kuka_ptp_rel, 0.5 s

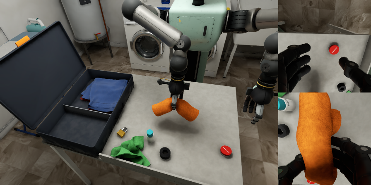R joints 122 9 -119 98 -62 21 -3, 543 -23 172, 13 0 -99, -99 -1 -13, 27, tips 0 -28 144, 23 17 147, 0 17 146, -23 17 146. L joints 127 50 -121 105 -75 12 -38, 565 313 208, 19 1 -98, 98 0 19, 52, tips 0 36 145, 23 -34 146, 0 -34 146, -23 -34 146. Torso joints 686. Base. Camera 1142 62 853, -65 -30 -70, -32 94 -10

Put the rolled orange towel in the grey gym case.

R: PTP_REL {A1 3.39, A2 3.71, A3 -2.84, A4 -1.14, A5 0.32, A6 1.01, A7 -5.43}
R: GRIP(25.5)
